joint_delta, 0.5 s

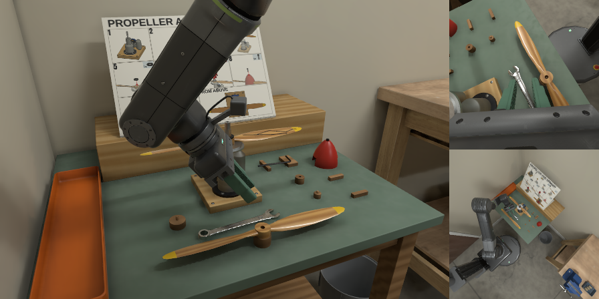R joints -43 56 83 -20 74 -14, 469 200 85, -14 -59 -80, -94 34 -8, 26. Torso joints 494. Base. Camera 17 411 396, 85 -32 -42, -35 -94 -1

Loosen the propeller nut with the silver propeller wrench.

R445575501383470401500 B500500500
